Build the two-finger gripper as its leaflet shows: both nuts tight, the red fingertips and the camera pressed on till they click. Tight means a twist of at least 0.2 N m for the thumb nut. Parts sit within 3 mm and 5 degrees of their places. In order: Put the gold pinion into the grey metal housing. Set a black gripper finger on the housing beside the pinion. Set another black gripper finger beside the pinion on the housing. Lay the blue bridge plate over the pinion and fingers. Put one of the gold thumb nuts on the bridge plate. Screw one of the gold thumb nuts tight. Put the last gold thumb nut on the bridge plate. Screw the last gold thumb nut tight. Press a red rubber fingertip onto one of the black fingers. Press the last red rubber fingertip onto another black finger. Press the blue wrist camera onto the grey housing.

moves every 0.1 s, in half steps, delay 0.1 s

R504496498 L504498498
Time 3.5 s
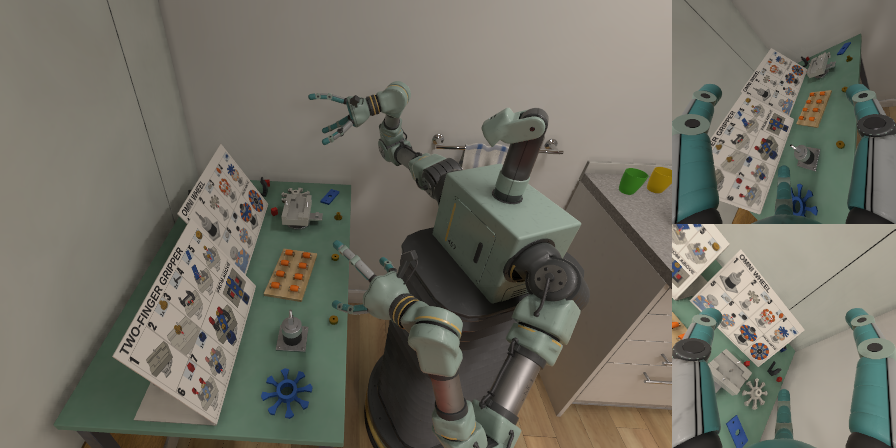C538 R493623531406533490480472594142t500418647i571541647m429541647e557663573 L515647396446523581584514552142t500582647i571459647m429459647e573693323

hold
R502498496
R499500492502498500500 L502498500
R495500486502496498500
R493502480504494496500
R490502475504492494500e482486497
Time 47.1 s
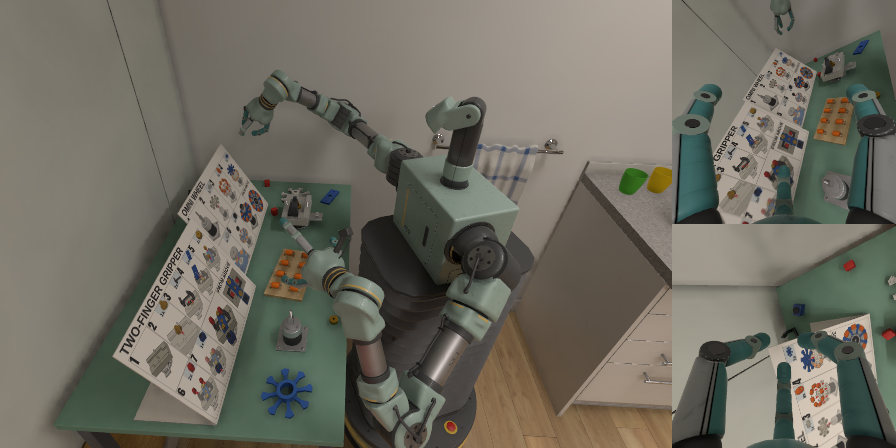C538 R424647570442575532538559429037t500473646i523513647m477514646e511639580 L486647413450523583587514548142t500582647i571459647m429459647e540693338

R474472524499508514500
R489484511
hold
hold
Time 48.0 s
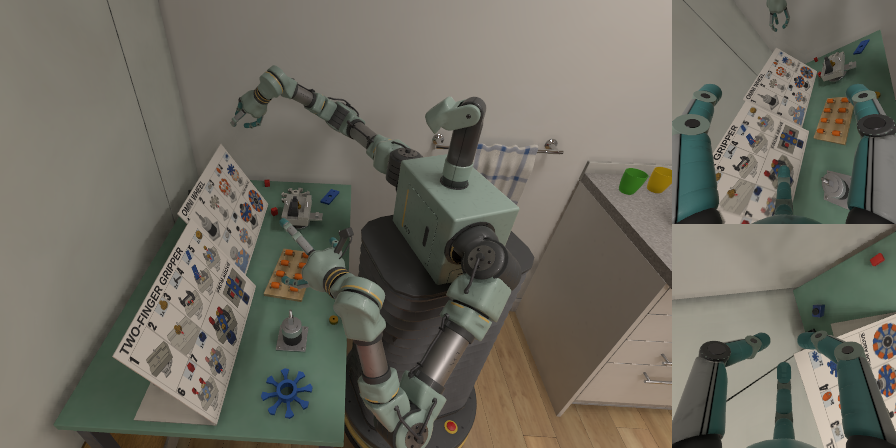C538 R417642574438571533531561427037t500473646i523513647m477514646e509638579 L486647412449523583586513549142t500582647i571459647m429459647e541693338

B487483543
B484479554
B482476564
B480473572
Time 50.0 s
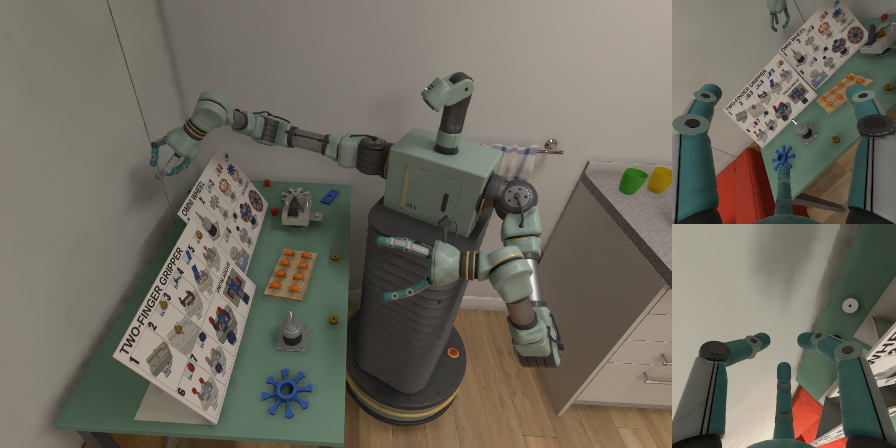C538 R380642487431571486570561463037t500473646i523513647m477514646e447638549 L536647406408523532535513593142t500582647i571459647m429459647e625693384

hold
hold
hold
R501498514500498500500
R499500536500494500500
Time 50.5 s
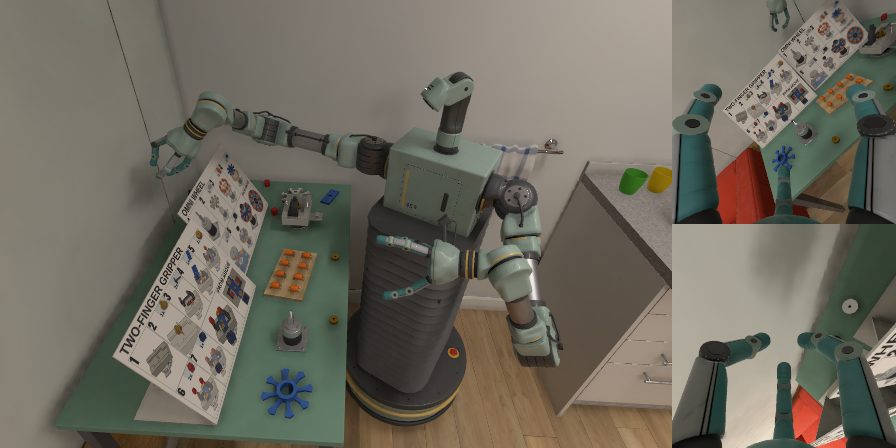C538 R380642488431571486570561463037t500473646i523513647m477514646e447638549 L535647406408523532536514592142t500582647i571459647m429459647e625693384

R493506573500490500500
R489510603500484500500
R487514623500480500500
R485514627500478498500
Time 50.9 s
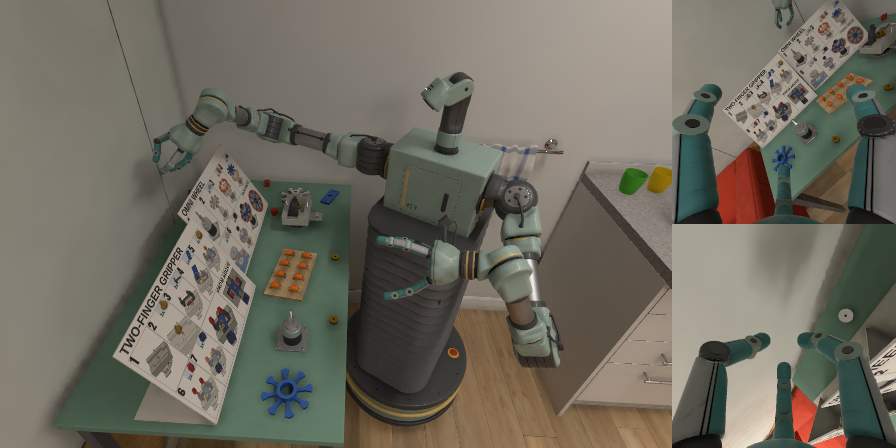C538 R378644498432571483572561467037t500473646i523513647m477514646e451639559 L535647406408523532536514592142t500582647i571459647m429459647e625693384

R487518625502478496500
R487520623502478496500
R487524623502478496500e542508555
R487524625502478496500e533510542
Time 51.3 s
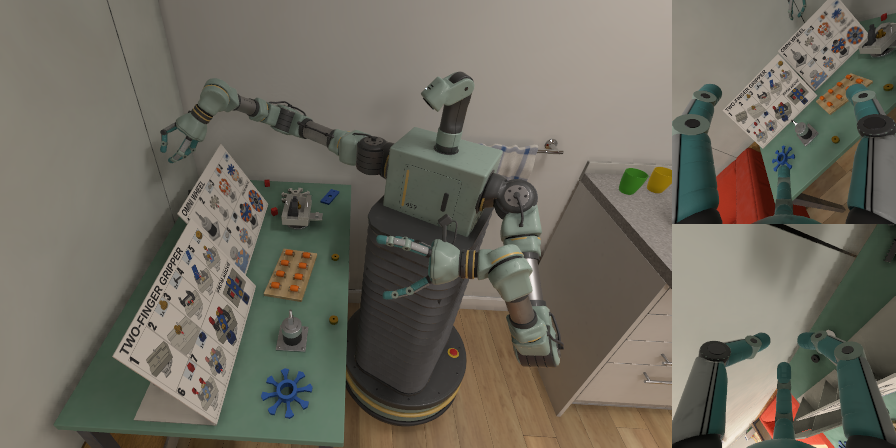C538 R375648521436573474577560478037t500473646i523513647m477514646e461639575 L535647406408523532536514592142t500582647i571459647m429459647e625693384

R489528625502480496500
R489532623502480498500
R489540619502482498500
R490548615502484498500
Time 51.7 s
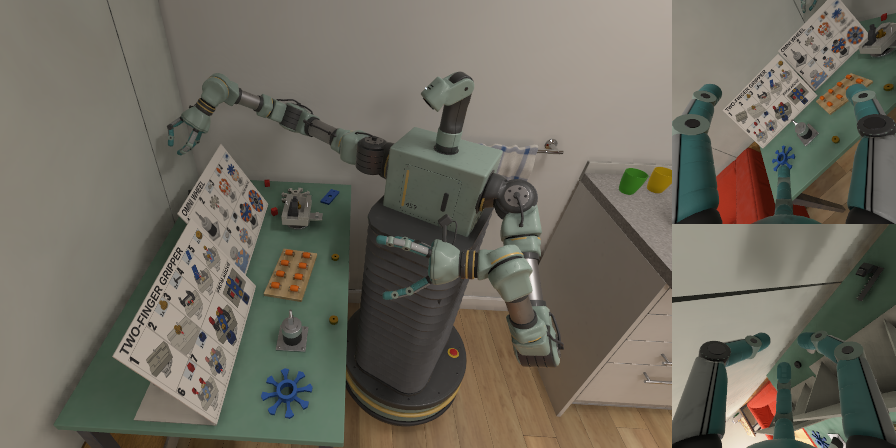C538 R373653543442574467581558489037t500473646i523513647m477514646e467641582 L535647406408523532536514592142t500582647i571459647m429459647e625693384

R490560605502490498500
R491572593500494500500
R491582571
R494588553502500500500e502532502 Le496500500
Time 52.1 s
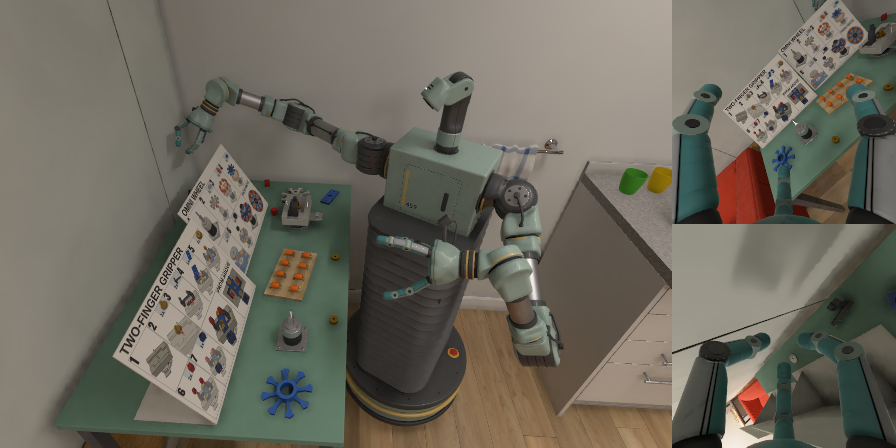C538 R370664562446575462582557495037t500473646i523513647m477514646e469642584 L535647406408523532536514592142t500582647i571459647m429459647e625693384

R496592532502504500500
R495592518502506498500
R496588504502508498500
R498582496502508498500
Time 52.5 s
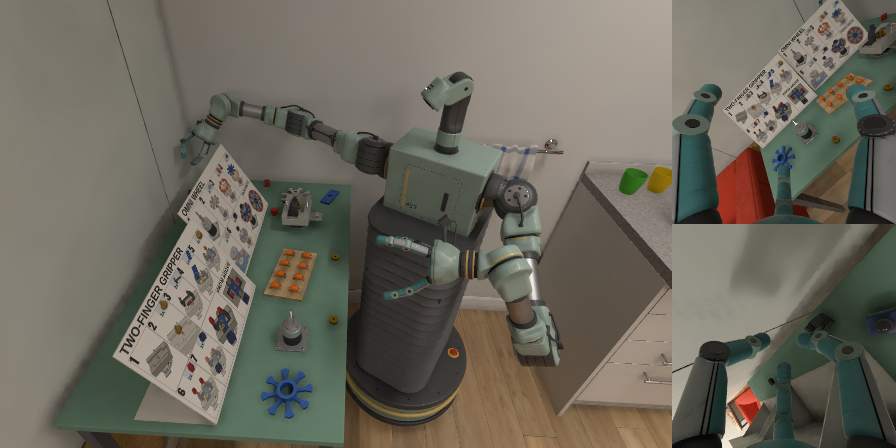C538 R369679569445575463582557495037t500473646i523513647m477514646e470648585 L535647406408523532536514592142t500582647i571459647m429459647e625693384

R500570494502508500500
R502556494500508500500
R502538494e498522496
R502522494
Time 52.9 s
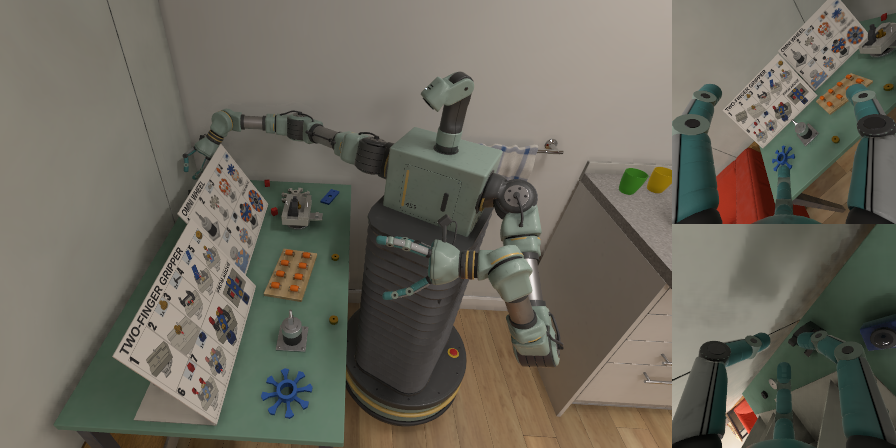C538 R368696569444576467582556491037t500473646i523513647m477514646e471652586 L535647406408523532536514592142t500582647i571459647m429459647e625693384

hold
R504500500
hold
hold
hold
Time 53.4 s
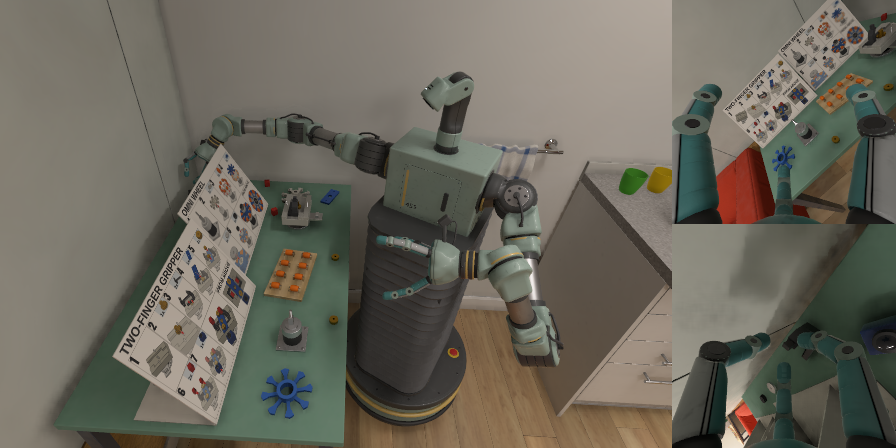C538 R368699568444576467582556490037t500473646i523513647m477514646e471654585 L535647406408523532536514592142t500582647i571459647m429459647e625693384

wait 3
Rt500503501i497499500m496502500
hold
Rt500503501m496502500
Rt500503501i498498501m495503501
Rt500503501i498498501m495503501
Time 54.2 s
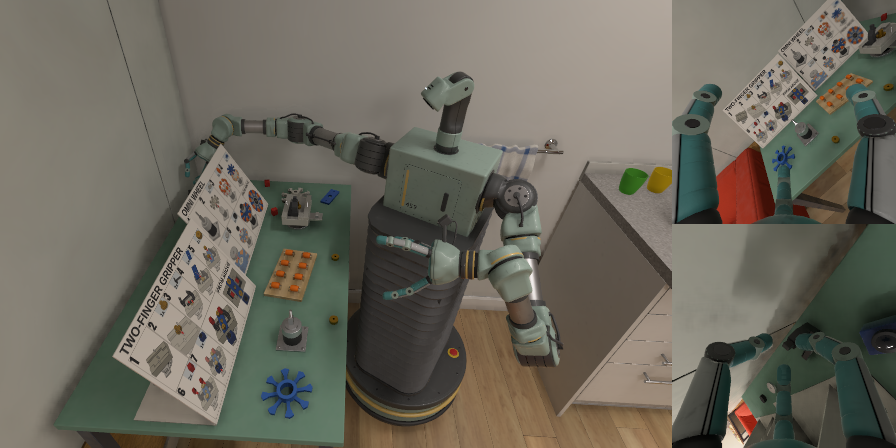C538 R368699568444576467582556490036t500477647i520512647m473516646e471654585 L535647406408523532536514592142t500582647i571459647m429459647e625693384

Rt500503501i498498501
Rt500504500i497499500m496502500
Rt500505499i497499500m496502499
Rt500506499m496502500
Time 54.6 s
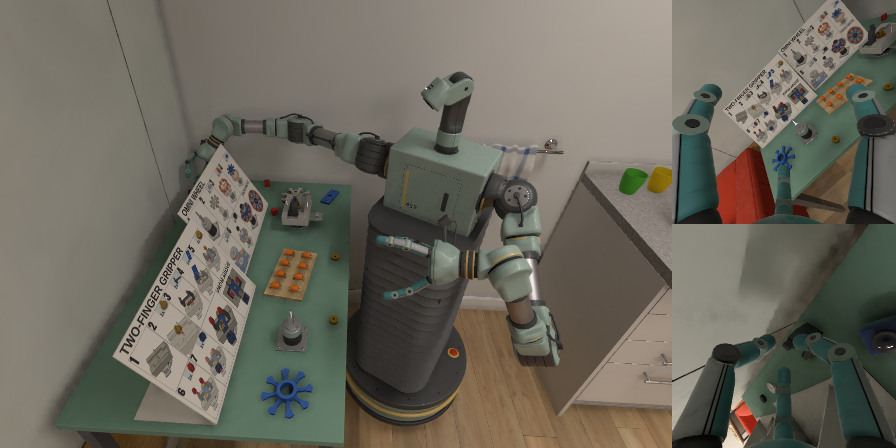C538 R368699568444576467582556490036t500480648i518510648m468518647e471654585 L535647406408523532536514592142t500582647i571459647m429459647e625693384

Rt500506499i498498501m496502500
Rt500505499i497498500m497502500
Ri497498500
Ri496498499
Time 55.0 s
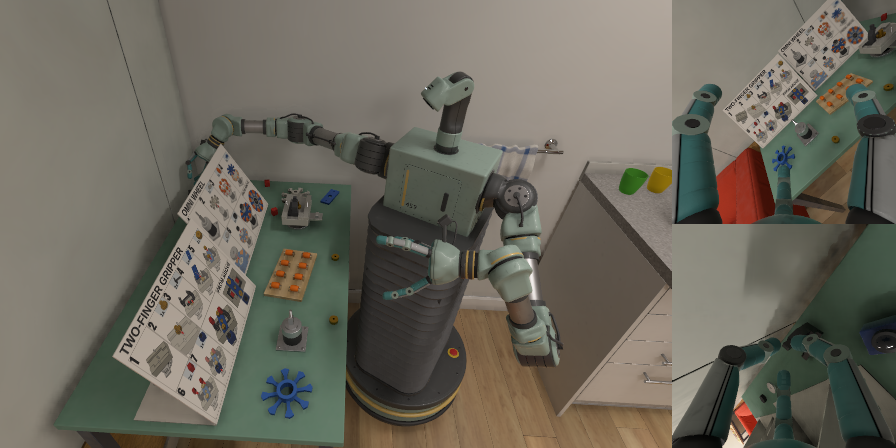C538 R368699568444576467582556490032t500487647i516509648m464521647e471654585 L535647406408523532536514592142t500582647i571459647m429459647e625693384

R502498500i496498499
R504504500
R506514498
R508526497500498500500
R508538495500496502500
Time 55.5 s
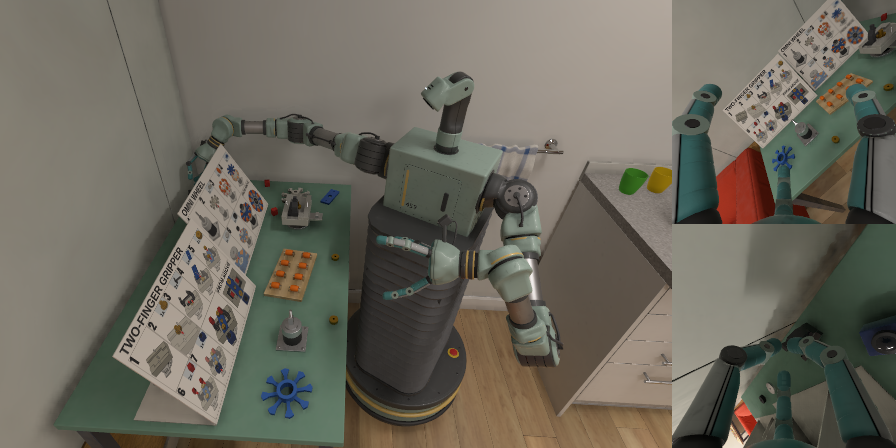C538 R368700568444576467582556490029t500488647i511506647m463521647e471655585 L535647406408523532536514592142t500582647i571459647m429459647e625693384

R504542496498498502500
R500544496498502502500
R492542497498506504500
R488540495498508504500
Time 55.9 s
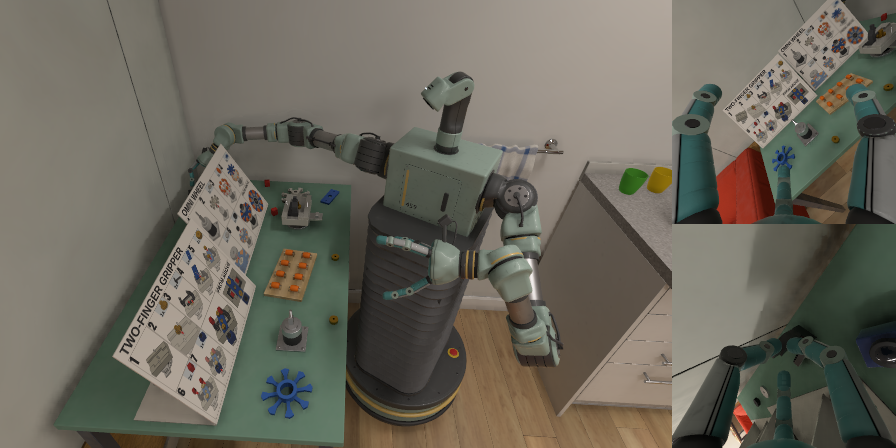C538 R368707567444576466582557491029t500488647i511506647m463521647e471658585 L535647406408523532536514592142t500582647i571459647m429459647e625693384

R484534495498510504500
R484528497498512504500
R486518497498510502500
R492510499500508502500
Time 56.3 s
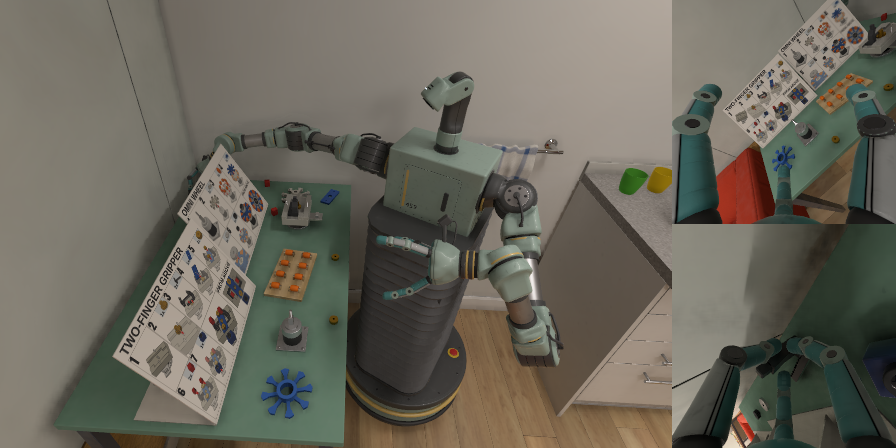C538 R365715566441574468580558486029t500488647i511506647m463521647e470661583 L535647406408523532536514592142t500582647i571459647m429459647e625693384

hold
R502498500
hold
hold
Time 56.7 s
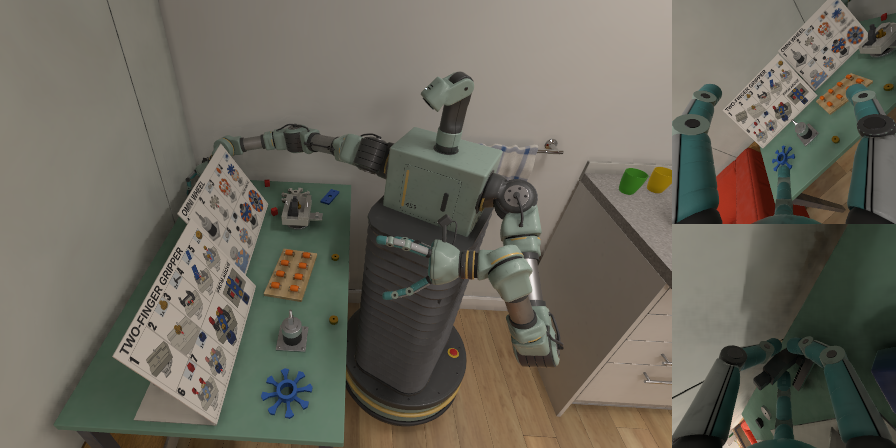C538 R363717566439574471579559483029t500488647i511506647m463521647e469661582 L535647406408523532536514592142t500582647i571459647m429459647e625693384

Rm507496502
R502496500m505497502
Rm505497502
Rm506497502
Rm506496502
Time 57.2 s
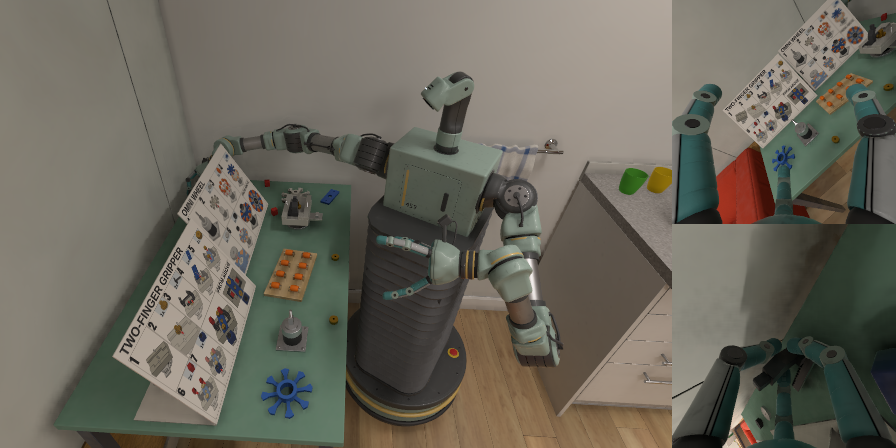C538 R363717566439574471579559483025t500488647i511506647m468519649e469661581 L535647406408523532536514592142t500582647i571459647m429459647e625693384

Rm507496501
Rm509495499
Rm510494498
Rm510494498
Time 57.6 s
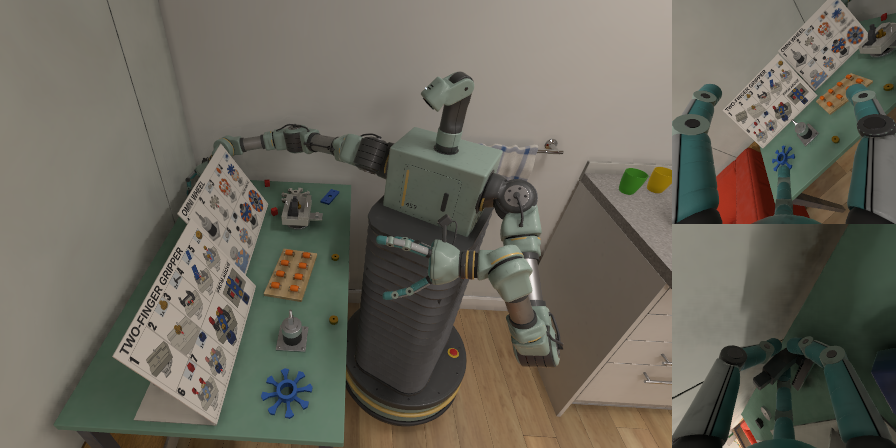C538 R363717566439574471579559483019t500488647i511506647m475514650e469661581 L535647406408523532536514592142t500582647i571459647m429459647e625693384

Rm510494498
Rm510494498
Rt500502499m511494497
Rt500504498
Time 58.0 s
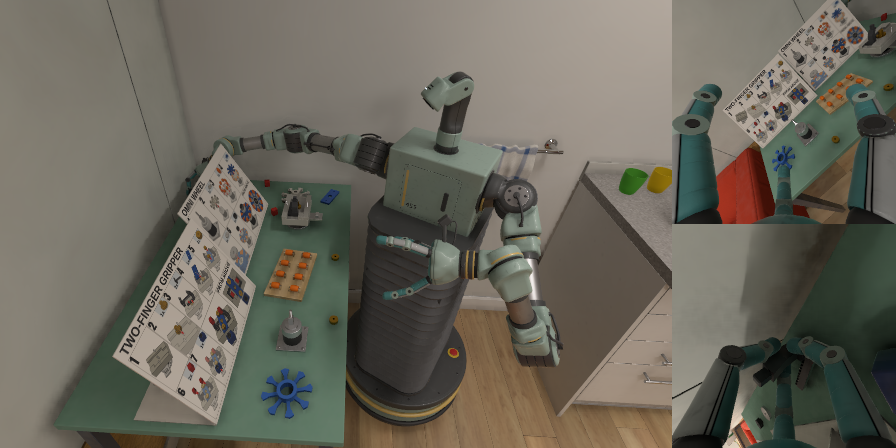C538 R363717566439574471579559483016t500486647i511506647m481511650e469661581 L535647406408523532536514592142t500582647i571459647m429459647e625693384

Rt500506497i499500500m509495496
Rt500508496i498499499
Rt500510495
hold
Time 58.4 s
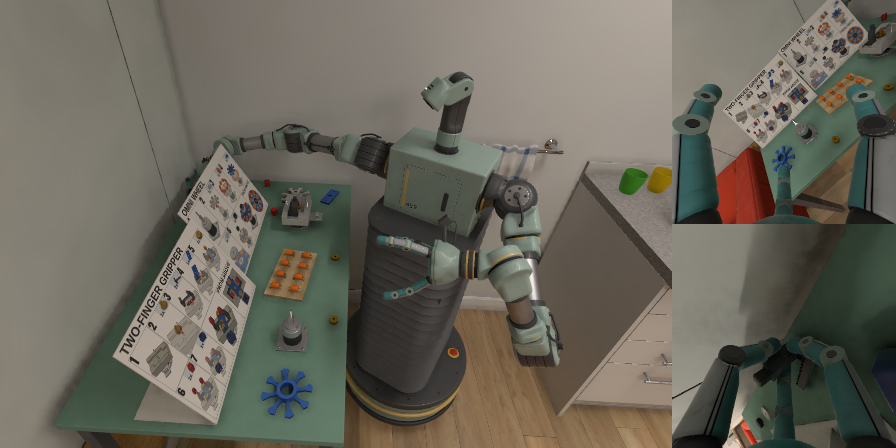C538 R363717566439574471579559482015t500487647i511506647m482511650e469661581 L535647406408523532536514592142t500582647i571459647m429459647e625693384

hold
hold
Rt500498501i496498499
Rt500497502
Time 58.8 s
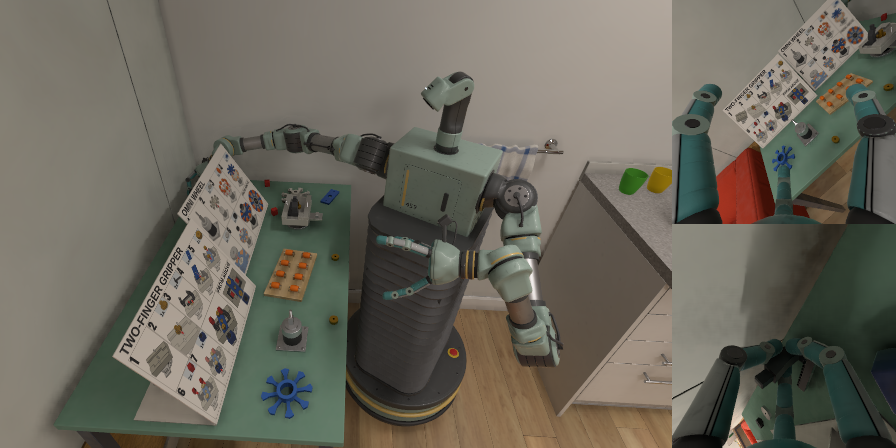C538 R363717566439574471579559482013t500489646i510505646m482512650e469661581 L535647406408523532536514592142t500582647i571459647m429459647e625693384

Ri495497499
Ri492497498
Rt500503499i490499497
Rt500506497i487500495
